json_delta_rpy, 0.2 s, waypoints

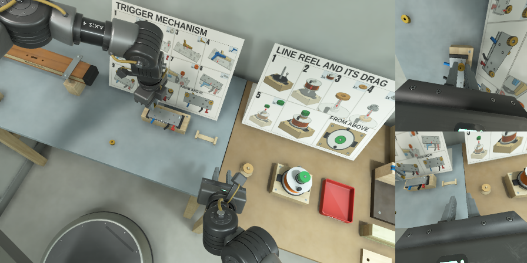R 538 -222 146, 69 32 -65, 42 -91 0, 24. L 603 96 86, -1 0 -100, 99 16 -1, 16. Base. Camera 309 -231 843, 37 18 -91, 61 -79 9

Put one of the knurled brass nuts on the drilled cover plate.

{"right": {"position": {"x": -0.1, "y": 0.3, "z": 0.1}}, "left": {"position": {"x": -0.2, "y": 1.3, "z": -5.2}, "rotation": {"roll": 0.0, "pitch": -0.3, "yaw": 0.0}, "grip": 0.00}, "base": {"forward": 0.1, "left": 0.0, "turn_left": 0.0}}
